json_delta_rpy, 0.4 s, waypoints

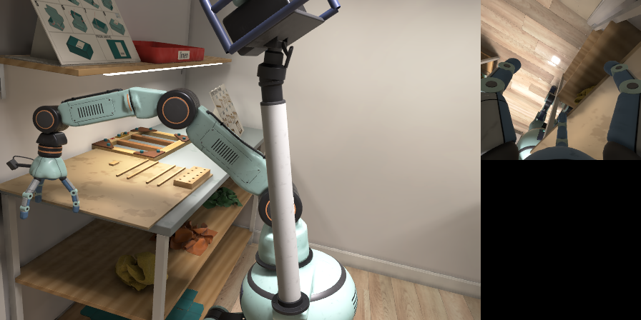R 601 178 17, 0 15 -99, -1 -99 -15, 137, tips 0 -75 147, 65 43 145, -65 42 145. Base. Camera -139 988 534, 23 -93 -31, -96 -27 12

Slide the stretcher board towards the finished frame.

{"arm": {"position": {"x": 0.2, "y": -4.8, "z": 0.7}, "rotation": {"roll": -0.5, "pitch": 0.0, "yaw": 0.4}, "grip": 1.00, "thumb": {"thumb_x": 0.0, "thumb_y": 0.1, "thumb_z": 0.0}, "index": {"index_x": 2.0, "index_y": 3.1, "index_z": -0.1}, "middle": {"middle_x": -2.0, "middle_y": 12.1, "middle_z": -3.1}}, "base": {"forward": 0.0, "left": 0.1, "turn_left": 0.0}}
